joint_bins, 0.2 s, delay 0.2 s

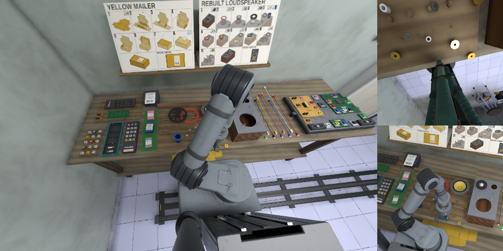R joints -72 113 35 137 -1 9 -74, 305 -18 865, 0 0 -100, 50 -87 0, 16. Torso joints 794. Base. Camera 9 162 1613, 52 -5 -85, -10 -100 0

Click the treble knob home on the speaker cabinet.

148 117 111 109 117 169 109 0 128 128 128 128
